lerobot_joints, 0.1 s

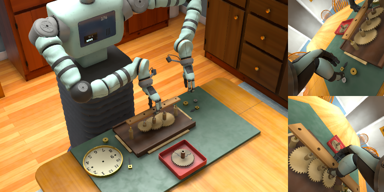R joints 64 11 -74 97 64 -123 131, 415 68 135, 1 -9 -100, 100 -1 1, 28, tips 13 19 105, 18 58 105, 4 59 105. L joints 35 87 -66 128 36 -45 80, 376 304 116, 0 -1 -100, -96 26 0, 28, tips 13 -19 104, 19 -60 106, 5 -60 106. Torso joints 287. Base. Camera 1453 -682 1264, -64 43 -63, 58 81 -3
{"right_j1.pos": 63.5, "right_j2.pos": 11.3, "right_j3.pos": -73.8, "right_j4.pos": 97.0, "right_j5.pos": 63.7, "right_j6.pos": -123.2, "right_j7.pos": 131.3, "right_grip.pos": 34, "right_thumb_x.pos": 12.9, "right_thumb_y.pos": 18.6, "right_thumb_z.pos": 104.6, "right_index_x.pos": 18.2, "right_index_y.pos": 58.4, "right_index_z.pos": 104.7, "right_middle_x.pos": 3.9, "right_middle_y.pos": 58.9, "right_middle_z.pos": 105.0, "left_j1.pos": 34.5, "left_j2.pos": 87.3, "left_j3.pos": -66.3, "left_j4.pos": 128.5, "left_j5.pos": 35.9, "left_j6.pos": -44.8, "left_j7.pos": 79.5, "left_grip.pos": 35, "left_thumb_x.pos": 12.8, "left_thumb_y.pos": -18.8, "left_thumb_z.pos": 104.3, "left_index_x.pos": 19.5, "left_index_y.pos": -59.7, "left_index_z.pos": 105.5, "left_middle_x.pos": 5.0, "left_middle_y.pos": -60.0, "left_middle_z.pos": 105.6, "t1.pos": 286.8, "forward.pos": 0.0, "left.pos": 0.0, "turn_left.pos": 0.0}

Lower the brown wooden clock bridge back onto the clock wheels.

{"right_j1.pos": 63.2, "right_j2.pos": 11.3, "right_j3.pos": -74.4, "right_j4.pos": 96.6, "right_j5.pos": 62.6, "right_j6.pos": -122.0, "right_j7.pos": 130.8, "right_grip.pos": 15, "right_thumb_x.pos": 13.2, "right_thumb_y.pos": 30.7, "right_thumb_z.pos": 102.2, "right_index_x.pos": 17.8, "right_index_y.pos": 51.6, "right_index_z.pos": 103.1, "right_middle_x.pos": 3.2, "right_middle_y.pos": 55.0, "right_middle_z.pos": 104.2, "left_j1.pos": 34.5, "left_j2.pos": 87.3, "left_j3.pos": -66.3, "left_j4.pos": 128.5, "left_j5.pos": 35.9, "left_j6.pos": -44.9, "left_j7.pos": 79.6, "left_grip.pos": 35, "left_thumb_x.pos": 12.9, "left_thumb_y.pos": -18.8, "left_thumb_z.pos": 104.3, "left_index_x.pos": 19.4, "left_index_y.pos": -59.6, "left_index_z.pos": 105.5, "left_middle_x.pos": 5.0, "left_middle_y.pos": -60.0, "left_middle_z.pos": 105.6, "t1.pos": 286.8, "forward.pos": 0.1, "left.pos": 0.0, "turn_left.pos": 0.0}
